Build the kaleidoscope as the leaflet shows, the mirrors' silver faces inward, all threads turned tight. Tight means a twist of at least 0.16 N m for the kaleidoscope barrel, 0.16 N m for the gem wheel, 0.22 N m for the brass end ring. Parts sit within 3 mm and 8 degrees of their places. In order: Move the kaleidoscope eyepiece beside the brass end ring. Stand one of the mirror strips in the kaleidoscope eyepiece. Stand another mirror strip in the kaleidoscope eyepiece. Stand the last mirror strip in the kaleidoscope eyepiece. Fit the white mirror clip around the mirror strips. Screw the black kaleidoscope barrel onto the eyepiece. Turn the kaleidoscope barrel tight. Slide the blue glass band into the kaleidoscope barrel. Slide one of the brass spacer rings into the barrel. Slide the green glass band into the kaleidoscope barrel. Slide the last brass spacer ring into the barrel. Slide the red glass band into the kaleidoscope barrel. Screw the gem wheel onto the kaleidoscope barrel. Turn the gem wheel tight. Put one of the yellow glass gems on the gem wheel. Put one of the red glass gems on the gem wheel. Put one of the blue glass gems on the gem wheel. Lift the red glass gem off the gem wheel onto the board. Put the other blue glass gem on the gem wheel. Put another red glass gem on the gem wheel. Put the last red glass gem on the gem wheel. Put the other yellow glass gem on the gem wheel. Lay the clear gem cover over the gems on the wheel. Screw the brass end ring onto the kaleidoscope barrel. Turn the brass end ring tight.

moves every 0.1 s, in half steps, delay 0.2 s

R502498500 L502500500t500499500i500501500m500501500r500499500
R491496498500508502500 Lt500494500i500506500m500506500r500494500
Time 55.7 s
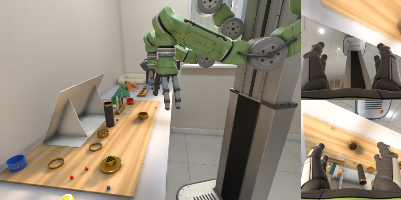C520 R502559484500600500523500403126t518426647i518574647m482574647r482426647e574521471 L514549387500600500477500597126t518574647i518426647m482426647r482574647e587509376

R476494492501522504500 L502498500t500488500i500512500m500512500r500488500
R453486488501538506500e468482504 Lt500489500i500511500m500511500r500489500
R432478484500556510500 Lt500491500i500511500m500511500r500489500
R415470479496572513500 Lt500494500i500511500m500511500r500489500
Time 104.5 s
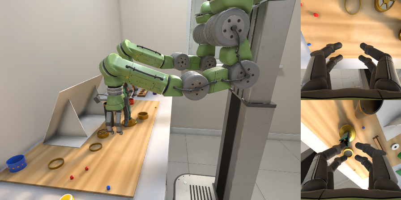C520 R466570465497600500423498563033t518475646i518524646m482524646r482476646e540527484 L467583394500600500516500599043t519530646i518470647m482470647r482530646e542539397

R448510575506418510500t500496500
R446514579508410514500
R447520578511406514500
R449524577514406515500
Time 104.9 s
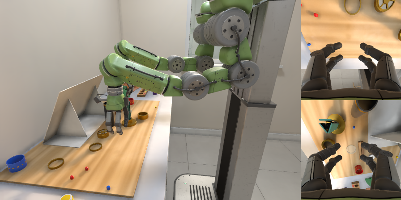C520 R455571481490599500401490510051t518466646i518533647m482533647r482467647e534533489 L467583394500600500516500599043t519530646i518470647m482470647r482530646e542539397

R450526574516406514500
R449528572518406514500
R449532572521408515500
R450536574524410516500
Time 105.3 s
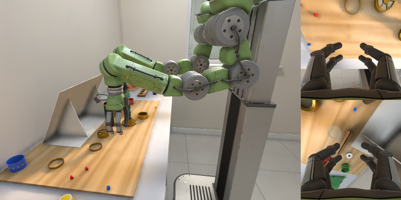C520 R443577497480598500420484442051t518466646i518533647m482534647r482466647e529540496 L467583394500600500516500599043t519530646i518470647m482470647r482530646e542539397

R450540574524414516500
R452542570525420513500
R462542557521436511500
R473538540517452508500
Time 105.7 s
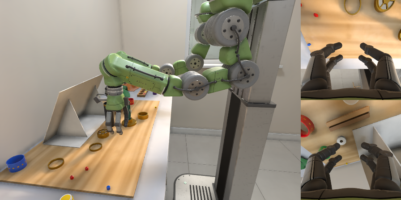C520 R431586513470595500474492404051t518466646i518533647m482534647r482466647e524544502 L467583394500600500516500599043t519530646i518470647m482470647r482530646e542539397

R485532521511474507500
R495524508505490504500
R502514499
hold
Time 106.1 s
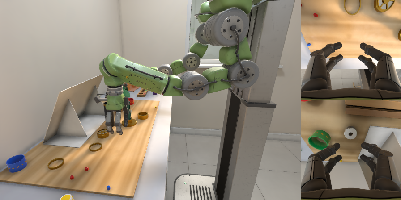C520 R427593519467594501497500400051t518466646i518533647m482534647r482466647e523546505 L467583395500600500516500599043t519530646i518470647m482470647r482530646e542539397

hold
hold
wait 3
R503510501e504490500
R503524501
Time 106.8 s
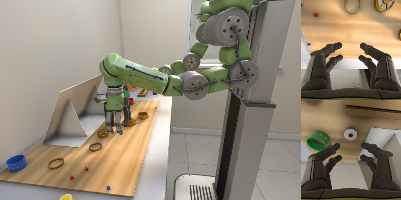C520 R427594519466594501497500400051t518466646i518533647m482534647r482466647e524546505 L467583394500600500516500599043t519530646i518470647m482470647r482530646e542539397

R503534501501500502500
R504536500
R502530499
R502526499t500503500i500497500m500497500r500503500
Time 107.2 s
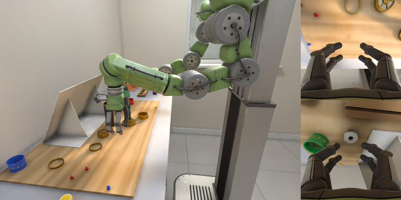C520 R427600519466594501497500400051t518466646i518533647m482534647r482466647e525547505 L467583394500600500516500599043t519530646i518470647m482470647r482530646e542538397

R503520501t500505500i500495500m500495500r500505500
R503516501i500495500m500495500r500505500
Rt500505500i500495500m500494500r500506500
Rt500505500i500495500m500494500r500506500
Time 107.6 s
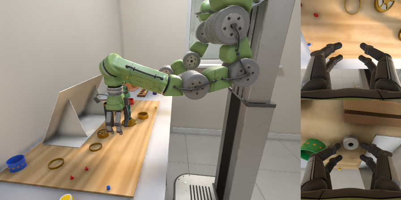C520 R427605519466594501497500400045t518470647i518530647m482530647r482470647e525548504 L467583394500600500516500599043t519530646i518470647m482470647r482530646e542538397

Rt500505500i500495500m500494500r500506500
Rt500499500i500499500m500494500r500506500
R503500501t500499500m500494500r500506500
Rm500494500r500506500
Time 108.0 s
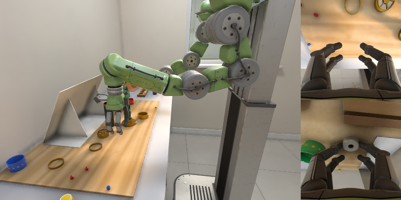C520 R427606519466594501497500400038t518474647i518528647m482524647r482476647e525548504 L467583394500600500516500599043t519530646i518470647m482470647r482530646e542538397

Rm500494500r500506500
Rm500494500r500506500
Rm500494500r500506500
Rm500494500r500506500
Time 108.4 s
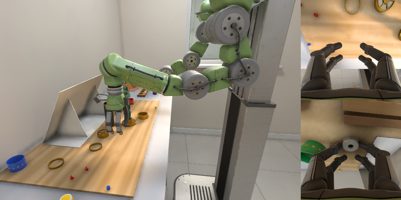C520 R427606519466594501497500400039t518472647i518528647m482517647r482483647e525548504 L467583394500600500516500599043t519530646i518470647m482470647r482530646e542538397

Rm500494500r500506500
Rm500494500r500506500
R502498499m500494500r500506500
R502492499t500512497i500483495m500484492r500516492
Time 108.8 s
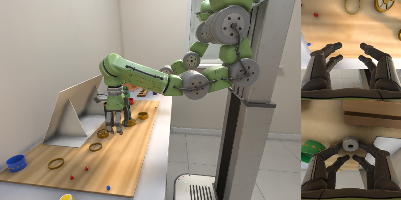C520 R427606519466594501497500400039t518472647i518528647m482510647r482490647e525548505 L467583394500600500516500599043t519530646i518470647m482470647r482530646e542538397

R502482499t500525491i500466486m500470480r500530480
R502476499t500529488i500461481m500466474r500534474
R503478501t500522491i500470487m500474482r500526482
R503486501t500514495i500479493m500482490r500518490
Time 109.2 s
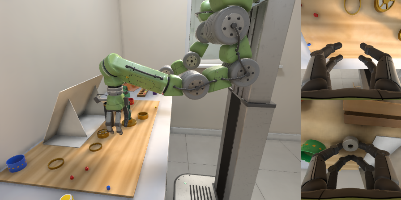C520 R427604519466594501497500400034t518475646i518525646m482505646r482495646e525547504 L467583395500600500516500599043t519530646i518470647m482470647r482530646e542538397

Ri500480493m500483490r500517490
hold
hold
hold
R507482500500498500500
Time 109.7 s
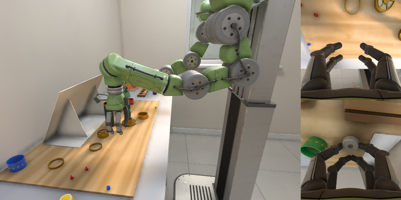C520 R427602519466594501497500400034t518475646i518525646m482505645r482495645e525547504 L467583394500600500516500599043t519530646i518470647m482470647r482530646e542538397

R517464497500494500500
R541458491500488500500
R565460487499480498500t500516495i500477492m500480489r500520489
R593478482499470498500t500520493i500473490m500476486r500524486
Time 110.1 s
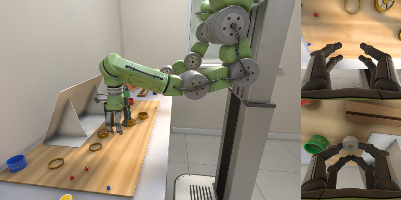C520 R431596518466594500502501400034t518475646i518525646m482505645r482495645e529548504 L467583394500600500516500599043t519530646i518470647m482470647r482530646e542538397

R611498478499464498500t500523491i500468486m500472482r500528482
R617518476499460498500t500526489i500464483m500469478r500531478
R613528477499460498500t500529487i500461480m500466475r500534475
R598534479499468498500t500531485i500457477m500463471r500537471
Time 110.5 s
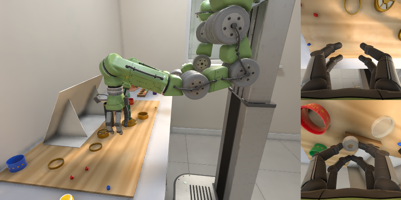C520 R454594513467594491527500404033t518475646i518525646m482505645r482495645e547556502 L467582394500600500516500599043t519530646i518470647m482470647r482530646e542538397

R579536483499476498500
R555534489499482498500
R532530494498490501500t500528488i500460480m500466475r500534475
R512526497498496501500t500521492i500468486m500473483r500527483
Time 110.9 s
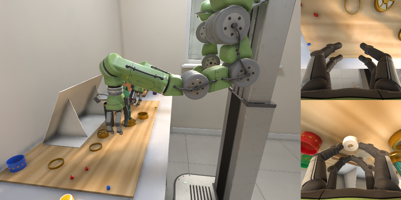C520 R471602509469594485545500411033t518476646i518525646m482505645r482495645e562561499 L467582394500600500516500599043t519530646i518470647m482470647r482530646e542538397

R504518500t500515496i500477492m500481490r500519490
R503510501t500513496i500479493m500483491r500517491
hold
Rt500516495i500477492m500480489r500520489
